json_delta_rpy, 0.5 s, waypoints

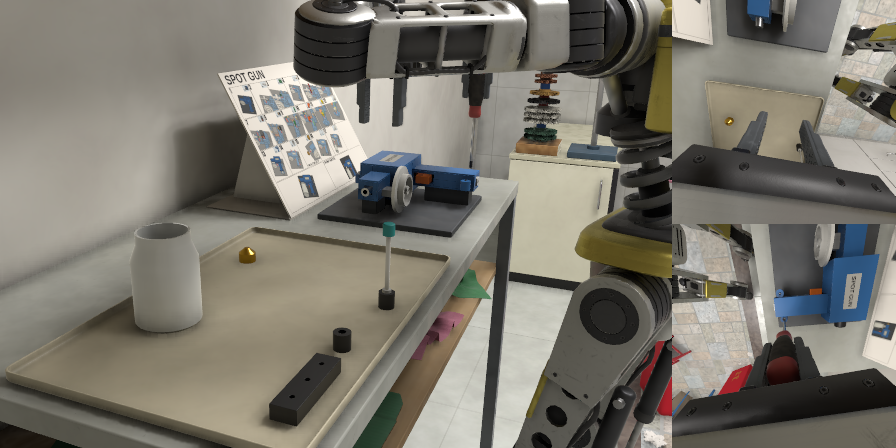R 366 -107 229, -1 2 -100, 88 47 0, 29. L 329 231 223, 0 0 -100, -97 -26 0, 46. Base. Camera -328 1050 391, 64 -70 -31, -74 -68 1

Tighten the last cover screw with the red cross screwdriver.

{"right": {"position": {"x": 0.4, "y": -0.3, "z": -1.4}, "rotation": {"roll": 0.0, "pitch": 0.1, "yaw": 67.5}, "grip": 0.17}, "left": {"position": {"x": -0.1, "y": -0.3, "z": 0.1}, "rotation": {"roll": -0.2, "pitch": 0.1, "yaw": -0.1}}}
